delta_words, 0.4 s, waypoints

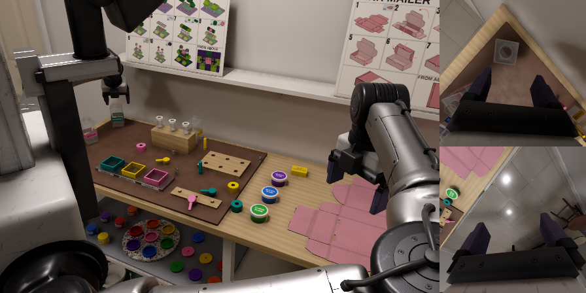R 262 401 528, 0 100 0, 50 0 -87, 94. L -421 572 1360, -7 91 41, 99 0 16, 74. Base. Camera 728, 0 51 86, 100 -1 0

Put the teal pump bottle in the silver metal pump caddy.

R right 0 L left 26 up 1 away 41 tipaway 7 ccw 1 tipleft 2 B500500500
